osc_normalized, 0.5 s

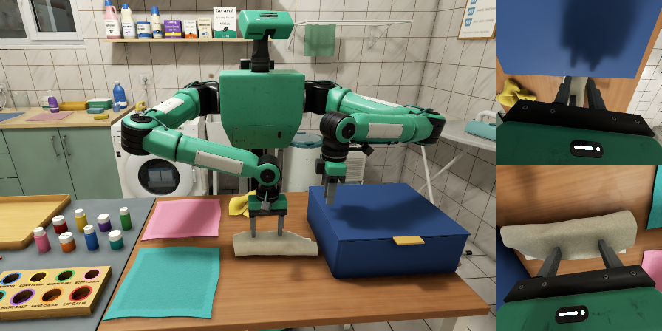R 523 -18 858, -1 0 -100, 1 -100 0, 70. L 542 155 983, -2 -1 -100, 99 -13 -2, 30. Base. Camera 1259 -113 1391, -92 5 -39, 6 100 0

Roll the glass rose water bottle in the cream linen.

[-0.138, -0.189, 0.160, 0.222, 0.014, -0.079, -0.27, -0.001, 0.000, 0.001, 0.000, 0.000, 0.000, 0.46, 0.000, 0.000, 0.000]
